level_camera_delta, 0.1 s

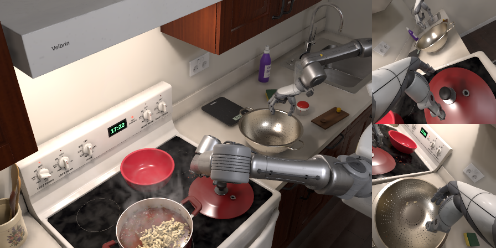R 416 1069 1510, -1 100 0, -95 0 33, 55, tips 13 15 134, 25 86 136, 7 87 135, -11 43 72. L 130 1124 1185, 0 100 0, -41 0 -91, 104, tips 9 10 133, 26 -112 135, 7 -112 135, -11 -43 72. Base. Camera 1248, -1 60 80, 100 1 0

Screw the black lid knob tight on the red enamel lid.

R500500500t500500500i500500500r500500500 L500517500500500500488t502490501i500507501m500507500r501500501 B500500500
